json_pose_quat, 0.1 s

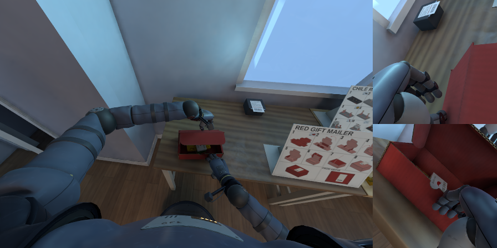R 361 -99 844, 31 13 -94, 88 34 34, 70, tips 15 5 125, 21 89 126, 4 90 125, -13 90 121, -28 92 108. L 537 -60 960, 1 0 -100, -71 70 -1, 20, tips 15 -29 124, 21 -64 125, 4 -64 126, -13 -65 122, -28 -67 109. Base. Head 5 52. Camera 125 7 1505, 61 5 -79, 9 -100 0
{"right": {"position": [0.361, -0.099, 0.844], "rotation": [0.095, 0.559, 0.812, 0.143], "gripper": 0.070, "thumb": [0.015, 0.005, 0.125], "index": [0.021, 0.089, 0.126], "middle": [0.004, 0.090, 0.125], "ring": [-0.013, 0.090, 0.121], "little": [-0.028, 0.092, 0.108]}, "left": {"position": [0.537, -0.060, 0.960], "rotation": [0.002, -0.387, 0.922, -0.002], "gripper": 0.020, "thumb": [0.015, -0.029, 0.124], "index": [0.021, -0.064, 0.125], "middle": [0.004, -0.064, 0.126], "ring": [-0.013, -0.065, 0.122], "little": [-0.028, -0.067, 0.109]}, "base": [0.000, 0.000, 0.000], "head": [0.088, 0.906]}

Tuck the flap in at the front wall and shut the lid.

{"right": {"thumb": [0.015, 0.004, 0.125], "index": [0.021, 0.089, 0.125]}, "left": {"position": [0.545, -0.059, 0.932], "rotation": [0.003, -0.388, 0.922, -0.003], "gripper": 0.021, "thumb": [0.015, -0.028, 0.124], "index": [0.021, -0.064, 0.126], "middle": [0.004, -0.065, 0.126], "little": [-0.028, -0.068, 0.109]}}
